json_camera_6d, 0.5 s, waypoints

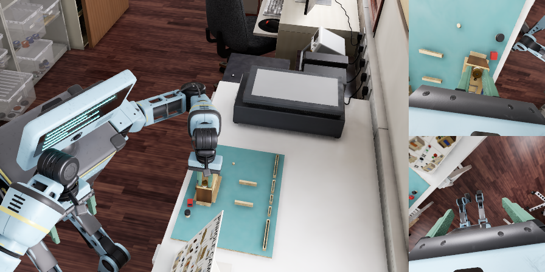R -338 229 1153, -1 76 65, -62 50 -61, 110. L 2 166 1578, -2 76 65, -98 -13 13, 25. Base. Camera 1257, 1 -76 -65
{"right": {"position": [-0.338, 0.229, 1.153], "rotation": [0.787, 0.406, -0.464, -0.616, 0.503, -0.606], "gripper": 0.110}, "left": {"position": [0.002, 0.166, 1.578], "rotation": [-0.189, 0.632, -0.751, -0.982, -0.134, 0.135], "gripper": 0.025}, "base": [0.000, 0.000, 0.000]}

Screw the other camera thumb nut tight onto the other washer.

{"right": {"position": [-0.338, 0.229, 1.153], "rotation": [0.787, 0.406, -0.464, -0.616, 0.503, -0.606], "gripper": 0.110}, "left": {"position": [0.002, 0.166, 1.578], "rotation": [-0.171, 0.635, -0.754, -0.985, -0.121, 0.122], "gripper": 0.000}, "base": [0.000, 0.000, 0.000]}
